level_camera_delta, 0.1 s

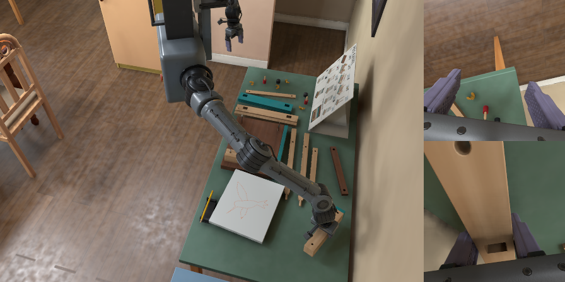R 429 1408 733, 25 95 16, -73 8 68, 46. L 105 1293 1864, 8 100 -3, 67 -3 74, 94. Base. Camera 1464, -2 75 66, 100 2 0

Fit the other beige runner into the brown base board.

R496486515492472496490 L500500500 B500500500
